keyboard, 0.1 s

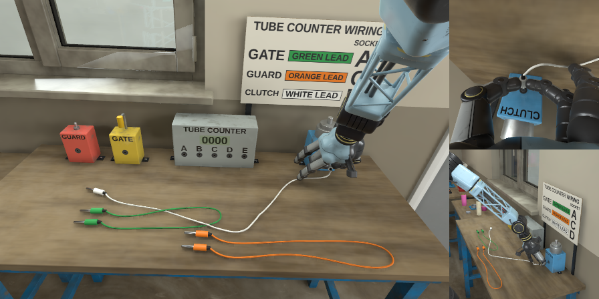R 354 487 680, 12 88 45, -99 12 3, 6, tips 0 -17 160, 30 94 176, 0 12 161, -30 94 177. Base. Camera 1342, 2 54 84, 100 -4 0

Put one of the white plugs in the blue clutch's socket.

> w3 x6
